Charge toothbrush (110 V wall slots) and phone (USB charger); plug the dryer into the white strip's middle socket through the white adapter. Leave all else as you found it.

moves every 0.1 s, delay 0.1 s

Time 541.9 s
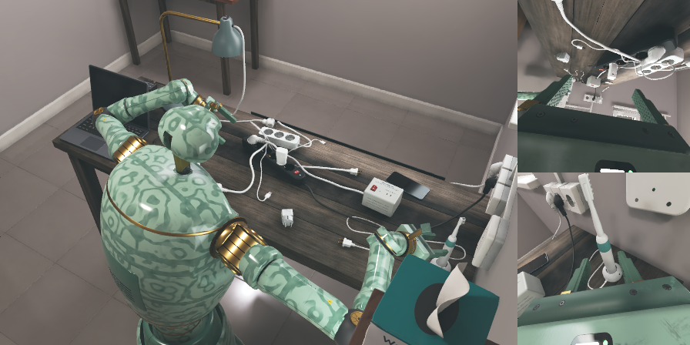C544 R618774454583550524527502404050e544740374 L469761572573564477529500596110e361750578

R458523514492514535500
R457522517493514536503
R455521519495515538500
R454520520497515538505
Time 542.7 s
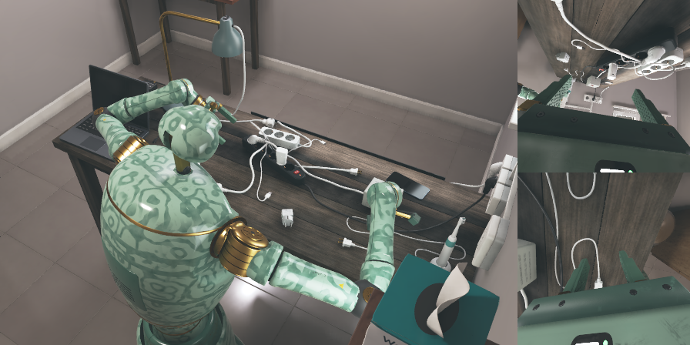C544 R582791470501600502482502402055e557754403 L469761572573564477529500596110e361750578

R460511520506513532500
R467508517506511527500
R476506513505508520500
R485503508503506512500
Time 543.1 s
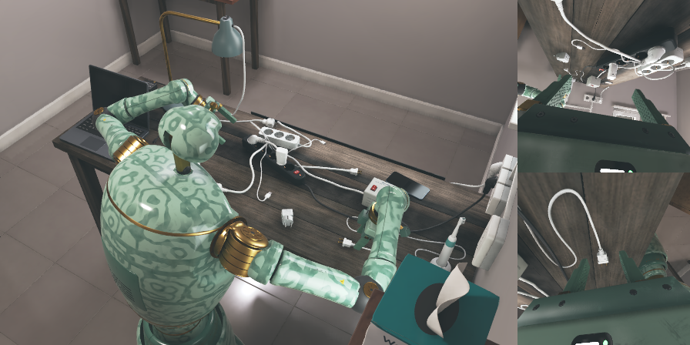C544 R568795477465593514465501406055e557756405 L469761572573564477529500596110e361750578

R493501504502503506500
hold
hold
R495507503500501500500
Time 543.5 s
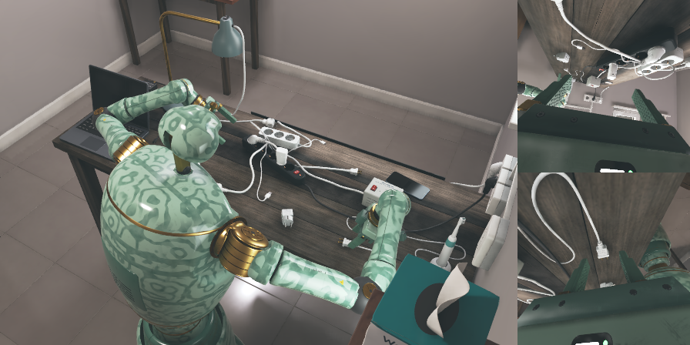C544 R567796478461591516463500407055e556757405 L469761572573564477529500596110e361750578

R491515506500503500484
R492517505
R496513502500501500500
R499507500
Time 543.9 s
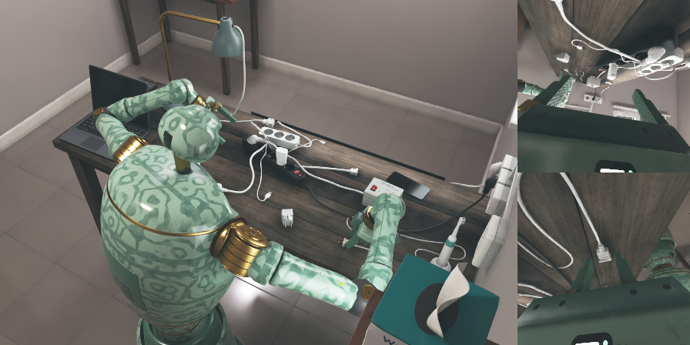C544 R564802480461590517460500408039e555761406 L469761572573564477529500596110e361750578

R500502500
hold
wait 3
R500501500
R500503500
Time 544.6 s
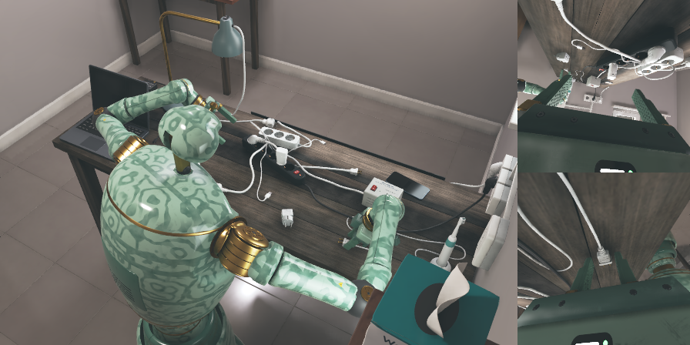C544 R564803480461591517460500408039e555761406 L469761572573564477529500596110e361750578

R500505500
R500505500
R500505500
R500505500
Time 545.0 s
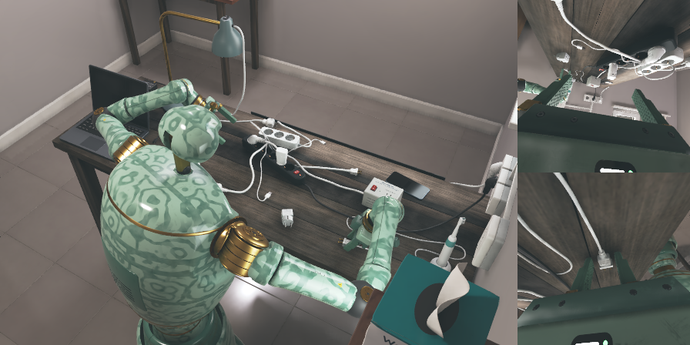C544 R564805480461591517460500408039e555762406 L469761572573564477529500596110e361750578

R500505500
R500500500
hold
hold
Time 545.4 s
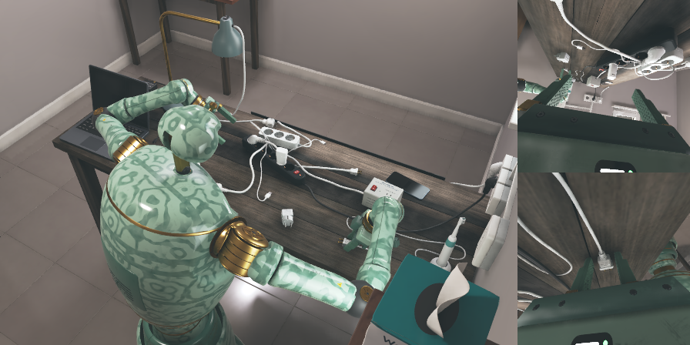C544 R564805480461590517460500408039e555762406 L469761572573564477529500596110e361750578

hold
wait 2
R499499499
hold
hold
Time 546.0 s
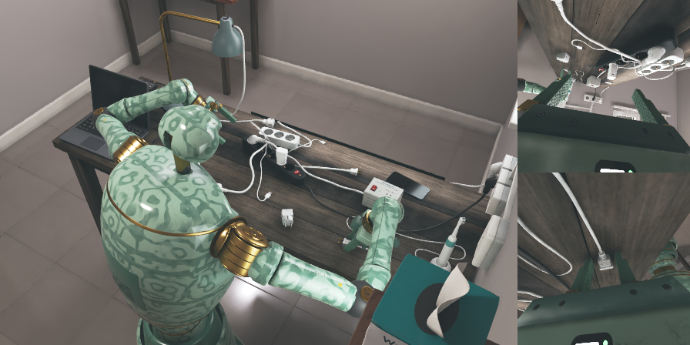C544 R564805480461591517460500408039e555762406 L469761572573564477529500596110e361750578

hold
R500499500500500500461
hold
R499500500
R499500500
